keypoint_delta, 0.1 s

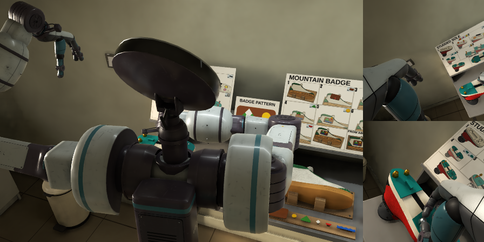R -163 1005 1290, 1 100 0, -7 0 100, 3, tips 22 41 134, 27 72 136, 9 56 92. L -478 534 1241, 0 100 0, -24 0 -97, 119, tips 21 14 152, 30 -130 154, 6 -130 154. Base. Camera 1216, -6 56 83, 99 10 0

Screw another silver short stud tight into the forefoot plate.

R499501500501499495500499504t503498499i499503499m500500500 L500500500 B500500500
